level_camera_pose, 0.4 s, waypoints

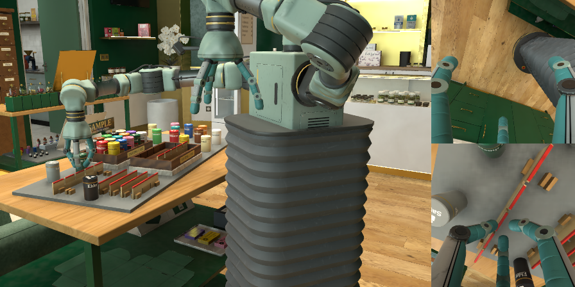R -459 391 1346, 0 100 0, 94 0 -35, 21, tips 0 -18 147, 16 9 147, -16 10 146. L 10 123 887, 0 100 0, -35 0 94, 142, tips 0 82 147, 71 -41 147, -71 -41 147. Base. Camera 470, 0 23 97, 100 0 0
R385598587500600500594500465021t500500500i500500500m500500500 L503531472500600500465500594142t500500500i500500500m500500500 B500500500

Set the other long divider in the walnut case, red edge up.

R385605587500600500594500465021m499500499
